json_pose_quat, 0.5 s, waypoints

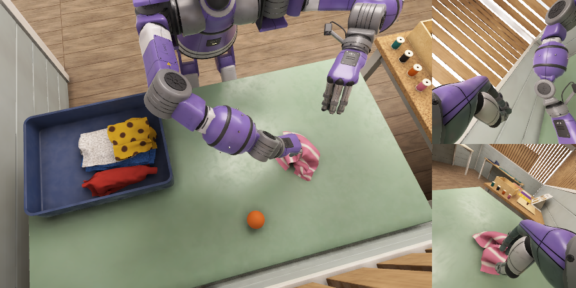R 487 132 117, -3 6 -100, -11 99 6, 24, tips 15 27 124, 21 66 126, 4 66 126, -13 67 121. L 493 185 407, 54 -20 -82, -56 65 -52, 0, tips 12 -44 122, 23 -49 125, 4 -52 126, -13 -51 122. Base. Camera 766 -178 1040, -36 10 -93, 24 97 1
{"right": {"position": [0.487, 0.132, 0.117], "rotation": [0.015, 0.055, -0.998, -0.029], "gripper": 0.024, "thumb": [0.015, 0.027, 0.124], "index": [0.021, 0.066, 0.126], "middle": [0.004, 0.066, 0.126], "ring": [-0.013, 0.067, 0.121]}, "left": {"position": [0.493, 0.185, 0.407], "rotation": [0.220, -0.367, 0.880, -0.206], "gripper": 0.000, "thumb": [0.012, -0.044, 0.122], "index": [0.023, -0.049, 0.125], "middle": [0.004, -0.052, 0.126], "ring": [-0.013, -0.051, 0.122]}, "base": [0.000, 0.000, 0.000]}

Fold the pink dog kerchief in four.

{"right": {"position": [0.482, 0.164, 0.055], "rotation": [0.002, 0.157, -0.988, 0.001], "thumb": [0.015, 0.027, 0.125], "index": [0.021, 0.067, 0.126]}, "left": {"index": [0.023, -0.051, 0.126], "middle": [0.004, -0.051, 0.125]}}
